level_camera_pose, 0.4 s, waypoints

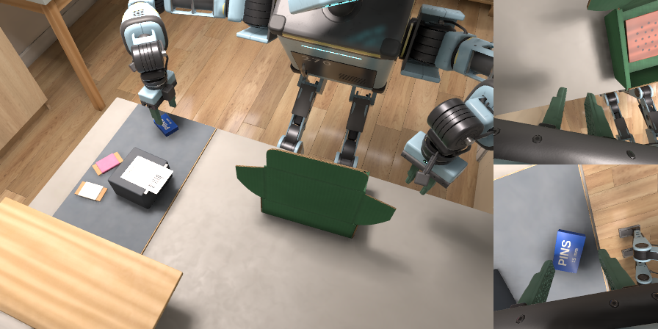R -280 878 793, 0 100 0, 44 0 90, 65. L 347 777 467, 0 100 1, -65 -1 76, 28. Base. Camera 941, -4 83 56, 100 5 0
R430720448500600500544500590065 L587694367500600501435499576028 B500500500

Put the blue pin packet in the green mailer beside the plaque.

R428725445500600500577500563065
